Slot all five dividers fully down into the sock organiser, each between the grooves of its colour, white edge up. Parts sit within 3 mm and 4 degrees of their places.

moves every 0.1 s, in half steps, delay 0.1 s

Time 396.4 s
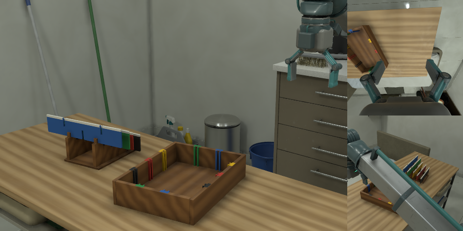C518 R582577548500600500573500431096e597530565

hold
B500496500
B500485500
B500469500
B500454500
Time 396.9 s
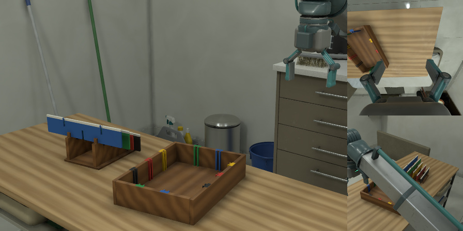C518 R580577550500600500573500431096e595530566

B500444500
B500439500
B500439500
B500444500
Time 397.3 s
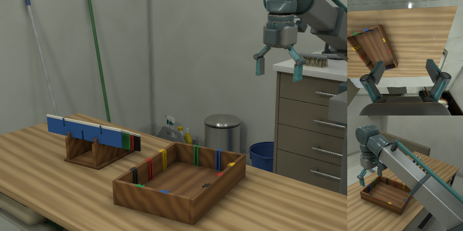C518 R562577566500600500573500431096e580530581

B500453500
B500465500
B500481500
hold
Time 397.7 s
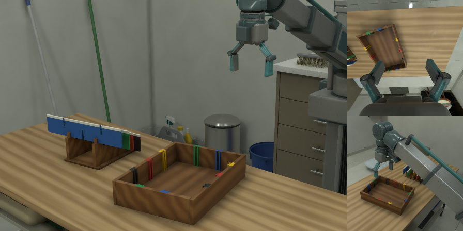C518 R549577579500600500573500431096e565530595

hold
hold
hold
hold
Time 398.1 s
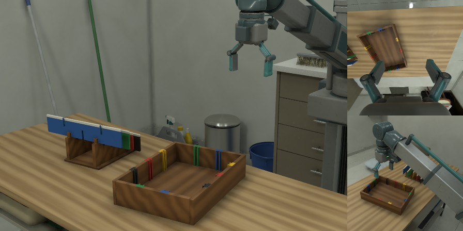C518 R549577578500600500573500431096e564530596

hold
R488506510500500500460
R471512522500502500460
R445522541500506500460
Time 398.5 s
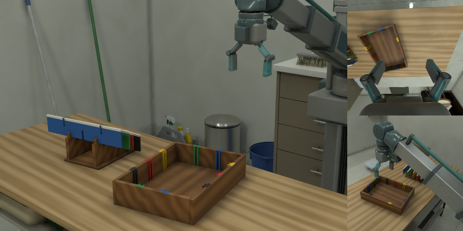C518 R548578579500600500573500431096e564530596

R424530559500512500500
R402540576500524500460
R386546588500536500460
R378550594500548500460
